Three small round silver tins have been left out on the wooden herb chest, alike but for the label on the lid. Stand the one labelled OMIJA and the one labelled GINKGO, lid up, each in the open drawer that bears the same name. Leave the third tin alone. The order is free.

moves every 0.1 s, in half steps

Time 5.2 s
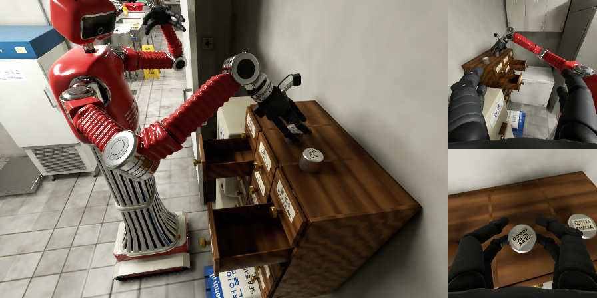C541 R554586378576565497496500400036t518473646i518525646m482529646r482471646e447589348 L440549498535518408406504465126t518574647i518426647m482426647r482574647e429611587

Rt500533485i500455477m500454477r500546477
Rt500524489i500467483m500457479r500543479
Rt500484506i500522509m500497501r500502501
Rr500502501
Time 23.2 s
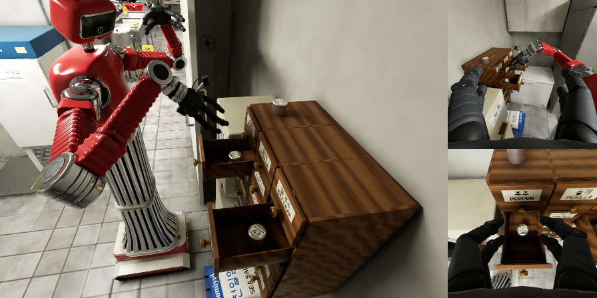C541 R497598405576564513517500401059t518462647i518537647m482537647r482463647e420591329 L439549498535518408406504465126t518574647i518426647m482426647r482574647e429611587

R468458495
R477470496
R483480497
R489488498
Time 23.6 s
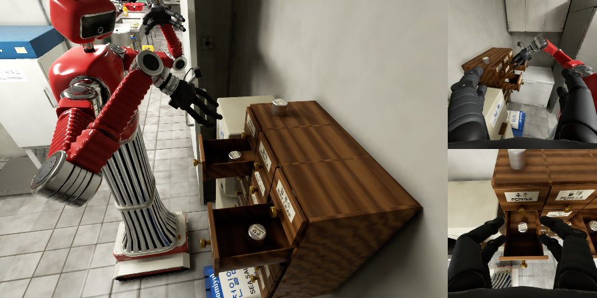C541 R492593405575564513517500401059t518462647i518537647m482537647r482463647e419590329 L439549498535518408406504465126t518574647i518426647m482426647r482574647e429611587

hold
hold
hold
hold
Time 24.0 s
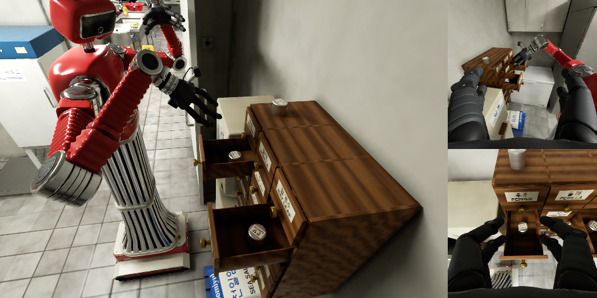C541 R492592405575564513517500401059t518462647i518537647m482537647r482463647e419590329 L439549498535518408406504465126t518574647i518426647m482426647r482574647e429611587

hold
R500498500
hold
hold
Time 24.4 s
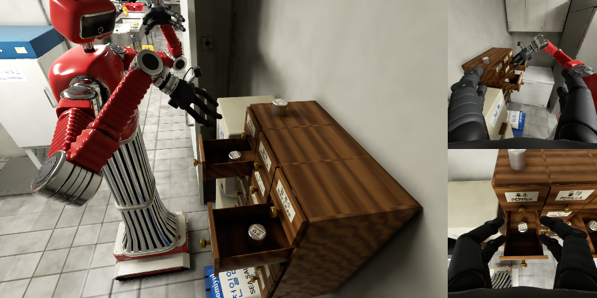C541 R492592405575564513517500401059t518462647i518537647m482537647r482463647e419590329 L439549498535518408406504465126t518574647i518426647m482426647r482574647e429611587

hold
hold
hold
hold
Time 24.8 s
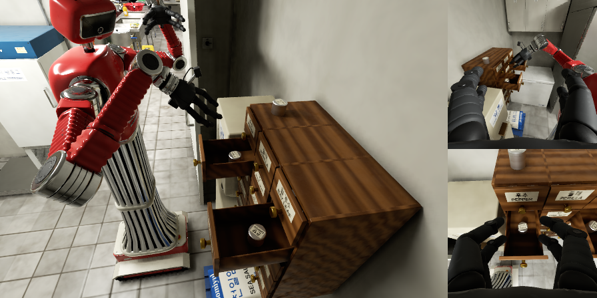C541 R492592405575564513517500401059t518462647i518537647m482537647r482463647e419590329 L439549498535518408406504465126t518574647i518426647m482426647r482574647e429611587

hold
hold
hold
hold
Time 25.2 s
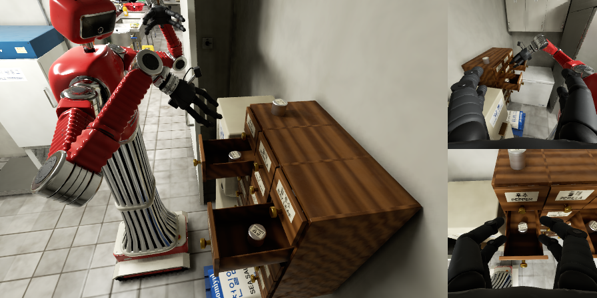C541 R492592405575564513517500401059t518462647i518537647m482537647r482463647e419590329 L439549498535518408406504465126t518574647i518426647m482426647r482574647e429611587

hold
hold
hold
hold
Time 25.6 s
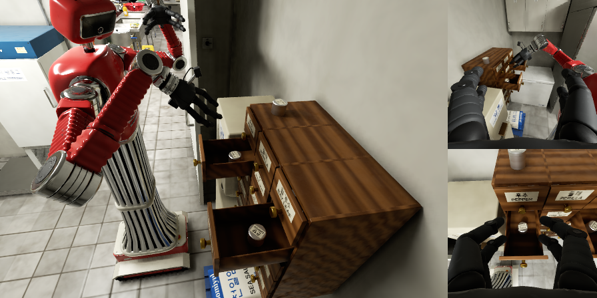C541 R492592405575564513517500401059t518462647i518537647m482537647r482463647e419590329 L439549498535518408406504465126t518574647i518426647m482426647r482574647e429611587

done
